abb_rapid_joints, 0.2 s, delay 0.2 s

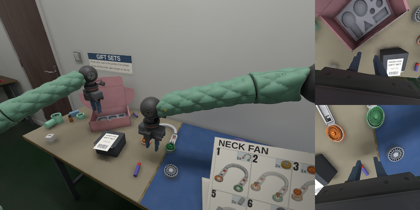R joints 106 4 -106 107 -79 72 -77, 562 242 93, 1 0 -100, -6 -100 0, 36. L joints 37 79 -22 108 86 -107 13, 630 625 171, 0 0 -100, -17 -98 0, 36. Torso joints 565. Base. Camera 145 43 551, 82 34 -46, 38 -92 0
T_ROB_R: MoveAbsJ [106.3,3.5,-105.5,107.0,-78.9,71.7,-77.1], vmax, fine, tool0;
T_ROB_R: g_MoveTo 35.8;
T_ROB_L: MoveAbsJ [37.1,79.5,-22.3,108.3,86.0,-106.6,12.9], vmax, fine, tool0;
T_ROB_L: g_MoveTo 36.3;
Set_torso [564.8];
Set_base [0.0,0.0,0.0];

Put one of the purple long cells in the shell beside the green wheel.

T_ROB_R: MoveAbsJ [105.1,-2.0,-104.9,109.7,-81.0,70.6,-79.7], vmax, fine, tool0;
T_ROB_L: MoveAbsJ [37.2,79.4,-22.3,108.3,86.0,-106.7,12.9], vmax, fine, tool0;
Set_base [0.0,0.1,0.0];
